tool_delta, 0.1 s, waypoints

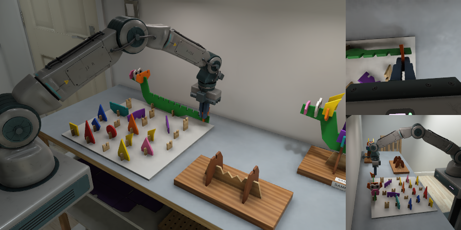R 111 582 1066, -6 100 5, 80 8 -60, 5. Base. Camera 653, -1 48 88, 100 2 0

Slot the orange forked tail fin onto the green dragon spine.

R500495488492500500495 B500500500
